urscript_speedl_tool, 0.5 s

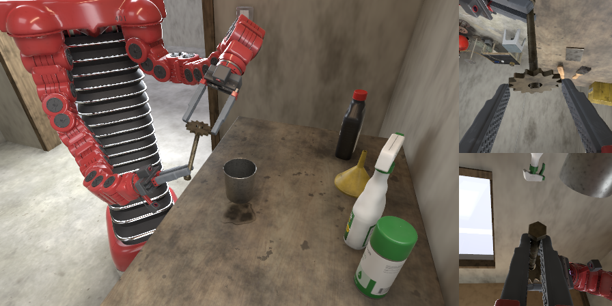R -117 430 549, 90 -41 -16, 22 11 97, 11. L -71 300 557, -44 59 -67, 89 25 -37, 63. Camera 1462, -1 57 82, 100 2 0

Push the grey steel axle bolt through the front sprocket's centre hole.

speedl(in_tool([0.000, 0.001, 0.000, 0.00, 0.00, 0.00]), a=5) # right
rq_move(254) # right
speedl(in_tool([0.099, 0.000, 0.103, 0.00, 0.00, 0.00]), a=5) # left
rq_move(85) # left
